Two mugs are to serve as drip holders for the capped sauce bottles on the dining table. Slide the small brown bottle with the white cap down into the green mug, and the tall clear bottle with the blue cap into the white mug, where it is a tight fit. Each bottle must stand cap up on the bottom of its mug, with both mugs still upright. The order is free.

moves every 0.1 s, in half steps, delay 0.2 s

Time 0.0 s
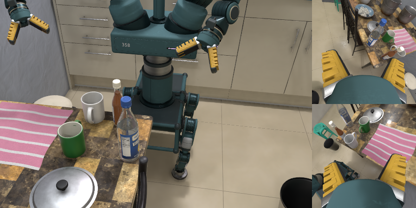C539 R388629510543568440413511451087e409534578 L529627462448560439420491559087e575532540

hold
L492504502500502500500
L478508507498508500500
L460516512498514498500
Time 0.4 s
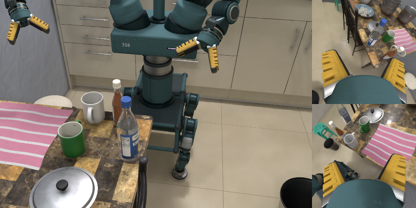C539 R388629510543568440413511451087e409534578 L529627462448559439420491559087e575532540

L443522516498520498500
L425530521496526498500
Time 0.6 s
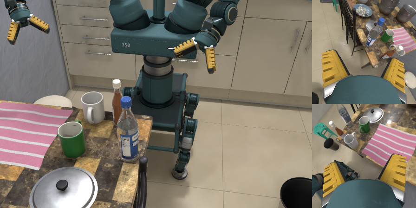C539 R388629510543568440413511451087e409534578 L525629463445559441423492564087e574533538

L411534525496532498500
L405538530496534498500
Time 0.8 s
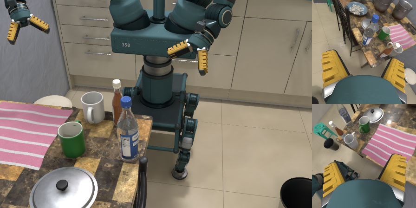C539 R388629510543568440413511451087e409534578 L520631464442559444427493568087e573533536

L407536528496534498500
L407538528496534498500
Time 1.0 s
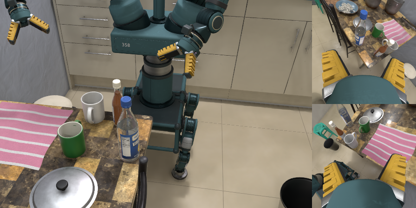C539 R388629510543568440413511451087e409534578 L510634467436559451436494577087e570535531

L405538528496534498500
L413534525496530498500
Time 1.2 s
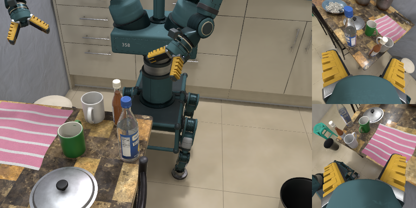C539 R388629510543568440413511451087e409534578 L500638470430559458446496584087e566538526

L427528523496526498500
L445522518496520500500
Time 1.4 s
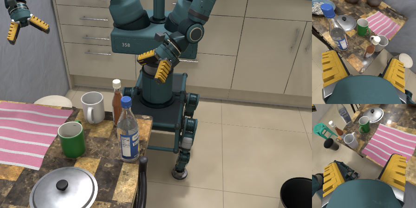C539 R388629510543568440413511451087e409534578 L490643473426559466457498590087e561541520

L462516513498514500500
L478508507
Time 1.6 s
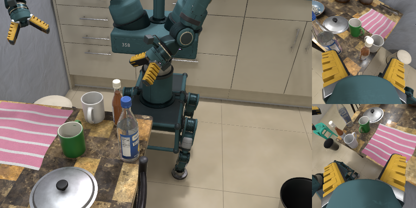C539 R388629510543568440413511451087e409534578 L482646476423558473466500594087e555545515

L492502502500504500500
hold
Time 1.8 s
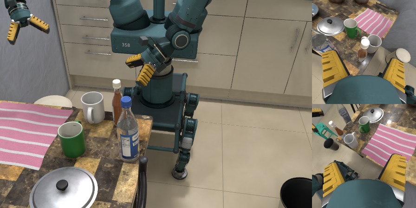C539 R388629510543568440413511451087e409534578 L480647476423558475469500595087e554546514

L500500500500500500500
hold
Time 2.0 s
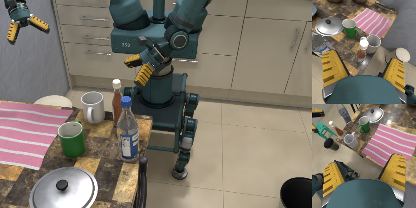C539 R388629510543568440413511451087e409534578 L479647476422558476470500595087e554546513

hold
L500502500
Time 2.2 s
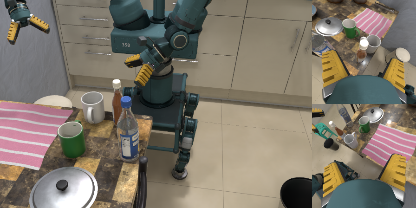C539 R388629510543568440413511451087e409534578 L479647476423558475470500595087e554546513

L492508496
L478518491
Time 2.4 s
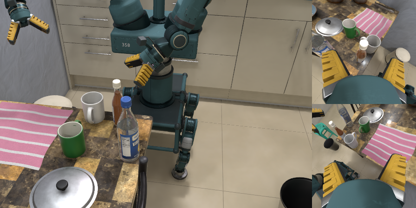C539 R388629510543568440413511451087e409534578 L479647476423558475470500595087e553546513

L463528487
L455536484500500500488
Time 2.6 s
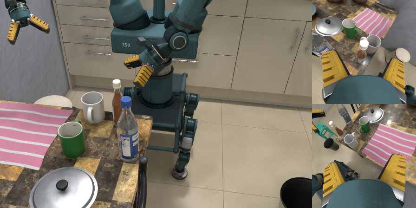C539 R388629510543568440413511451087e409534578 L478648476423558475469500595087e553547513

L457534484
L463530487500500500473
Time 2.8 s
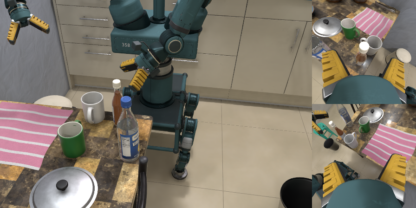C539 R388629510543568440413511451087e409534578 L474651475422558475470500595087e550549510

L474522491
L480516493
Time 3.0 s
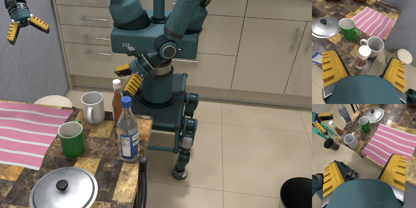C539 R388629510543568440413511451087e409534578 L469655473422558476470500595087e545553507

L488508496
hold
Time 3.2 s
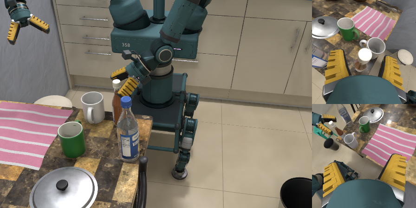C539 R388629510543568440413511451087e409534578 L466657472422558476470500595061e541556505

hold
L500500500500500500460
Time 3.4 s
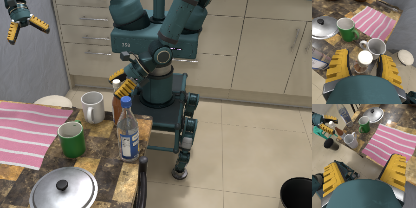C539 R388629510543568440413511451087e409534578 L465658472422558476470500595061e541556505

L500500500500500500460
L500500500500500500460
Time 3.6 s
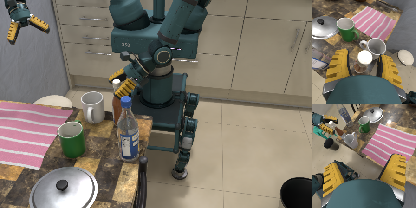C539 R388629510543568440413511451087e409534578 L465658472422558476470500595061e541556505

hold
hold
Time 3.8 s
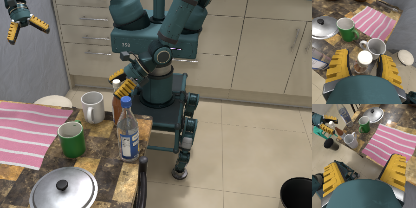C539 R388629510543568440413511451087e409534578 L465658472422558476470500595061e541556505

L500500500500500500460
L500500500500500500475
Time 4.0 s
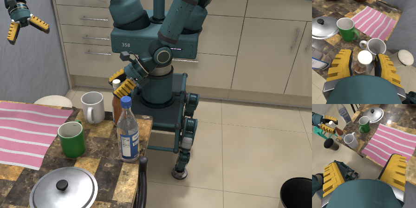C539 R388629510543568440413511451087e409534578 L465658472422558475470500595039e541556505

hold
hold
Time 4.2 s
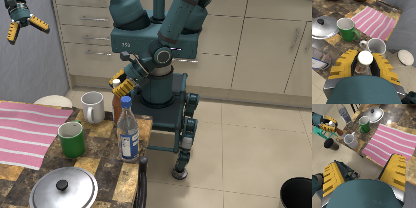C539 R388629510543568440413511451087e409534578 L465658472422558475470500595023e541556505

L500500502500500500500
hold
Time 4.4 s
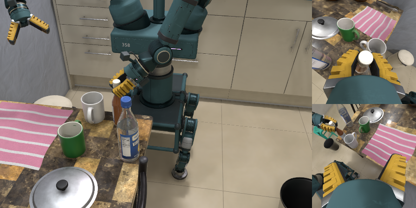C539 R388629510543568440413511451087e409534578 L466657471423558475470500595020e541556505

hold
hold
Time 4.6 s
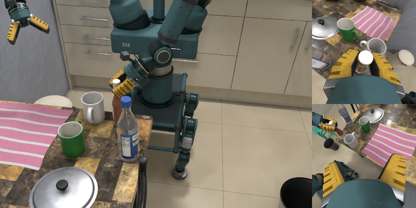C539 R388629510543568440413511451087e409534578 L466657472423558475470500595020e540556505

L500486500
L500468500
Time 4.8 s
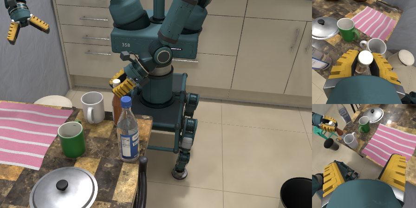C539 R388629510543568440413511451087e409534578 L466657472422558475470500595020e540556505

L500440498
L500422498
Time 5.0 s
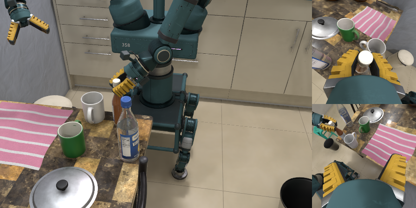C539 R388629510543568440413511451087e409534578 L466656472423558475469500595020e541556506

L494404494e545458536
L485402487e549468530
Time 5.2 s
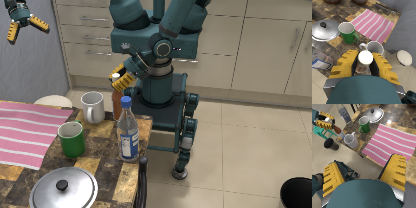C539 R388629510543568440413511451087e409534578 L466649472423558475469500595020e543553508

L473420473e534490511
L463442463500498502500e520510491
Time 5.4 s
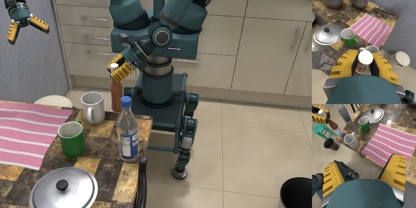C539 R388629510543568440414511451087e409534578 L465639471423559475469500595020e548548512

L467466465
L477480475500498500500
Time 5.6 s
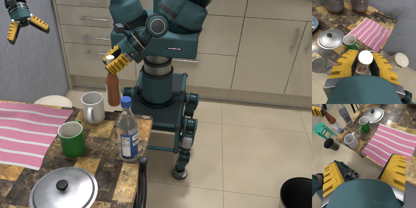C539 R388629510543568440413511451087e409534578 L460631467423558475469500595020e552547513

L490490488
hold
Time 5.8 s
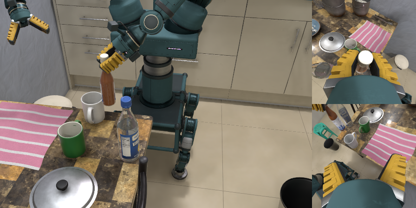C539 R388629510543568440413511451087e409534578 L458629464423558474468500595020e553548511

hold
hold
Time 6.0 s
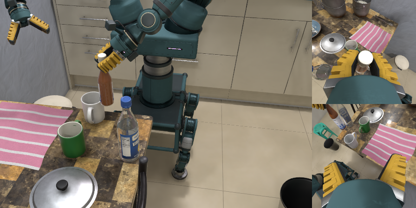C539 R388629510543568440413511451087e409534578 L457628464423558474468500595020e552548511

L490498488
L475496475
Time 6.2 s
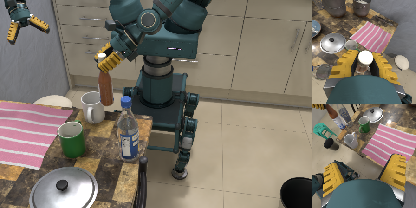C539 R388629510543568440413511451087e409534578 L457628463423558474468500595020e552548511

L456496458500498500500
L444494444
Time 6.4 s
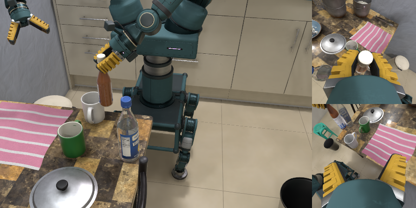C539 R388629510543568440413511451087e409534578 L456628462423558474468500595020e551548511

L431492433498496500500
L423492425498496500500
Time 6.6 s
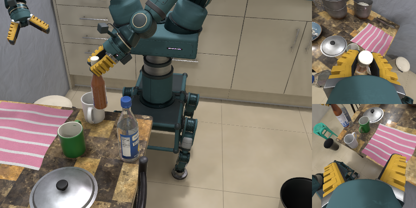C539 R388629510543568440413511451087e409534578 L451628457423558474468499595020e545549511

L427492429500496500500
L433494435500496500500
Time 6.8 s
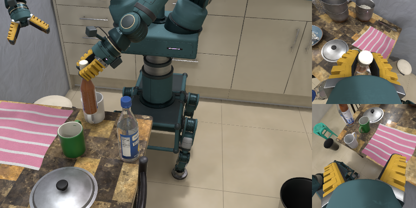C539 R388629510543568440413511451087e409534578 L444627450423558473467500594020e535551510

L452506452
L469520469
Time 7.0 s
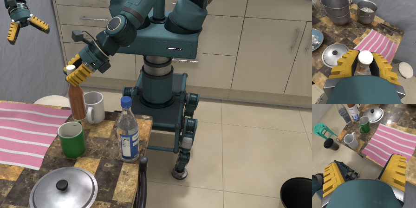C539 R388629510542568440413511451087e409534578 L436627442424559473466499594020e524554510

L487532482
L496536492
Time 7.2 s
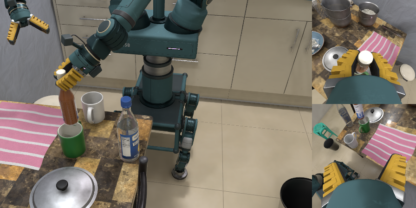C539 R388629510543568440413511451087e409534578 L431628438424559472465500594020e516559510

L500534498
L502528502500498500500
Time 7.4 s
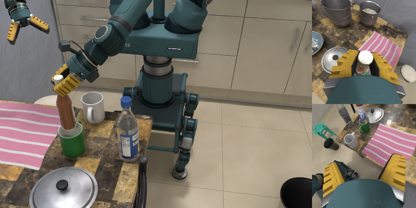C539 R388629510543568440413511451087e409534578 L430631436424558472465500594020e514562508

L502516502
hold
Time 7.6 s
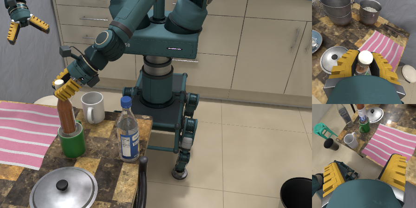C539 R388629510543568440413511451087e409534578 L430635436424558471465500594020e515565506

hold
L500498500
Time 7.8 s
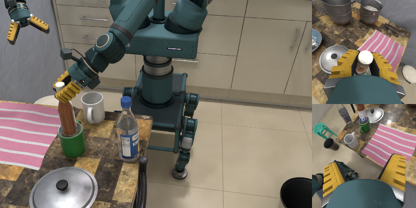C539 R388629510543568440413511451087e409534578 L430636436424558471464500593020e515566506

L500500500
L500512500
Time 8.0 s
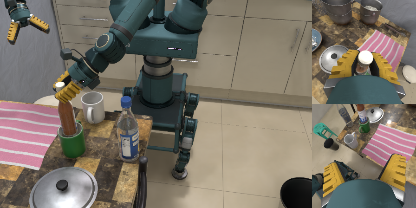C539 R388629510543568440413511451087e409534578 L430636436424558471464500593020e515566506

L500526500
L500544500
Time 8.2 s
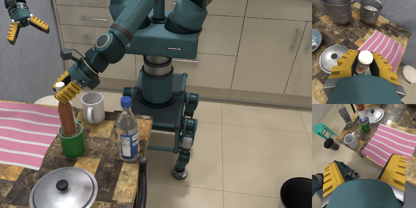C539 R388629510543568440413511451087e409534578 L430637436424558471464500593020e515566506

L500556500
L502558500
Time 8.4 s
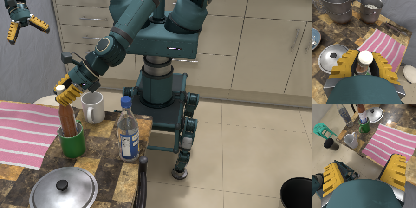C539 R388629510543568440413511451087e409534578 L430640436424558471464500593020e515567505

L502552500
L502538502
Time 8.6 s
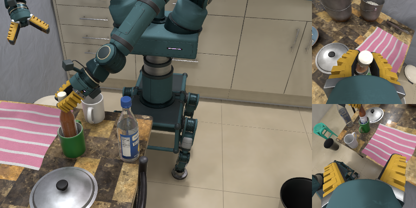C539 R388629510543568440413511451087e409534578 L430648436424558471464500593020e517574501

L502528502
L500518500
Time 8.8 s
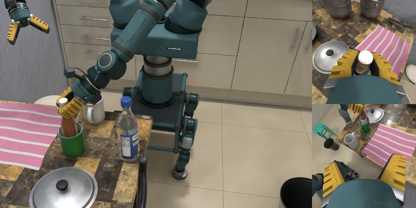C539 R388629510543568440413511451087e409534578 L430652436424558471464500593020e517576500

L500516500
L500510502
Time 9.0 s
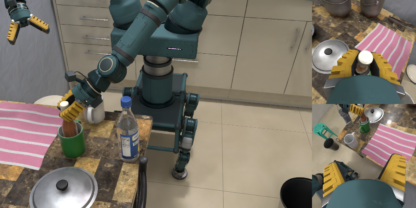C539 R388629510543568440413511451087e409534578 L430654436424558471464500593020e518578499

hold
hold
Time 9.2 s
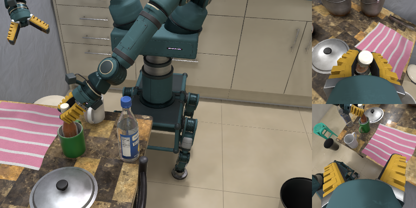C539 R388629510543568440413511451087e409534578 L430656436424558471464500593020e518580498

hold
L500504500500500500540
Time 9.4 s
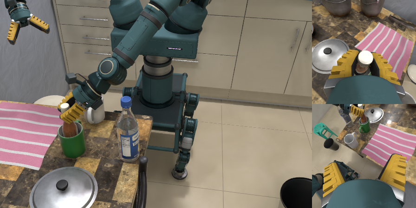C539 R388629510543568440413511451087e409534578 L430656436424558471464500593020e518580498

L500504500500500500540
L500504500500500500540
